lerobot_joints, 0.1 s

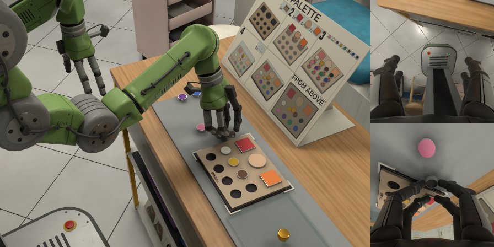R joints -6 1 39 70 116 127 109, 554 -228 40, 15 -30 -94, 90 44 0, 22, tips 18 -20 146, 18 18 146, -18 11 145, -18 -12 144. L joints -26 -57 81 93 109 161 -135, 306 89 110, 0 0 -100, 0 -100 0, 126, tips 18 74 147, 18 -74 147, -18 -74 147, -18 74 147. Torso joints 658. Base. Camera 44 -822 803, 39 61 -69, 84 -55 -2
{"right_j1.pos": -6.0, "right_j2.pos": 0.7, "right_j3.pos": 38.7, "right_j4.pos": 70.2, "right_j5.pos": 115.8, "right_j6.pos": 127.2, "right_j7.pos": 109.3, "right_grip.pos": 17, "right_thumb_x.pos": 18.4, "right_thumb_y.pos": -19.7, "right_thumb_z.pos": 146.3, "right_index_x.pos": 18.4, "right_index_y.pos": 18.2, "right_index_z.pos": 146.2, "right_middle_x.pos": -18.4, "right_middle_y.pos": 10.7, "right_middle_z.pos": 144.7, "right_ring_x.pos": -18.4, "right_ring_y.pos": -11.9, "right_ring_z.pos": 144.4, "left_j1.pos": -25.8, "left_j2.pos": -57.1, "left_j3.pos": 81.5, "left_j4.pos": 92.9, "left_j5.pos": 108.8, "left_j6.pos": 160.7, "left_j7.pos": -135.4, "left_grip.pos": 100, "left_thumb_x.pos": 18.4, "left_thumb_y.pos": 74.0, "left_thumb_z.pos": 146.6, "left_index_x.pos": 18.4, "left_index_y.pos": -74.1, "left_index_z.pos": 146.5, "left_middle_x.pos": -18.4, "left_middle_y.pos": -74.1, "left_middle_z.pos": 146.5, "left_ring_x.pos": -18.4, "left_ring_y.pos": 74.1, "left_ring_z.pos": 146.5, "t1.pos": 657.8, "forward.pos": 0.0, "left.pos": 0.0, "turn_left.pos": 0.0}

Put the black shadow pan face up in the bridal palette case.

{"right_j1.pos": -2.6, "right_j2.pos": -1.9, "right_j3.pos": 43.1, "right_j4.pos": 72.1, "right_j5.pos": 113.9, "right_j6.pos": 130.7, "right_j7.pos": 102.1, "right_grip.pos": 6, "right_thumb_x.pos": 18.4, "right_thumb_y.pos": -15.5, "right_thumb_z.pos": 145.2, "right_index_x.pos": 18.4, "right_index_y.pos": 11.9, "right_index_z.pos": 144.4, "right_middle_x.pos": -18.4, "right_middle_y.pos": 10.4, "right_middle_z.pos": 144.6, "right_ring_x.pos": -18.4, "right_ring_y.pos": -11.9, "right_ring_z.pos": 144.4, "left_j1.pos": -25.9, "left_j2.pos": -57.1, "left_j3.pos": 81.5, "left_j4.pos": 92.9, "left_j5.pos": 108.7, "left_j6.pos": 160.7, "left_j7.pos": -135.3, "left_grip.pos": 100, "left_thumb_x.pos": 18.4, "left_thumb_y.pos": 74.0, "left_thumb_z.pos": 146.6, "left_index_x.pos": 18.4, "left_index_y.pos": -74.1, "left_index_z.pos": 146.5, "left_middle_x.pos": -18.4, "left_middle_y.pos": -74.1, "left_middle_z.pos": 146.5, "left_ring_x.pos": -18.4, "left_ring_y.pos": 74.1, "left_ring_z.pos": 146.5, "t1.pos": 657.7, "forward.pos": 0.0, "left.pos": -0.1, "turn_left.pos": 0.0}
